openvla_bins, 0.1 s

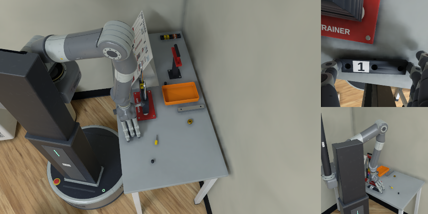R -176 83 1390, 2 53 85, 29 81 -52, 143, tips 0 -84 176, 30 98 175, 0 82 179, -30 107 171. Base. Camera 1981, 3 -55 -84

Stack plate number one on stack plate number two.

131 124 118 128 128 128 214 128 128 128 128 125 129 128 128 128 128 128 128 128 128 128
